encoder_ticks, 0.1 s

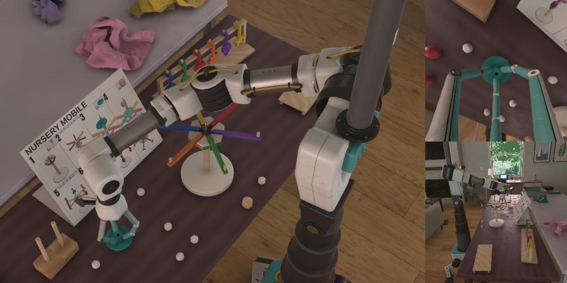R joints 71 -13 -94 49 -105 77 -23, 497 243 45, 0 1 -100, -7 -100 -1, 21, tips 0 -17 198, 16 9 199, -14 8 198. Torso joints 398. Base. Camera -165 832 1574, 31 -52 -79, -86 -50 -1
2856,1903,981,2600,848,2926,1791,21,0,-17,198,16,9,199,-14,8,198,398,0,0,2048

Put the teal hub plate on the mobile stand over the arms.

2908,1965,1001,2713,874,2976,1828,6,0,-5,194,-4,-2,191,4,-1,191,399,0,0,2048
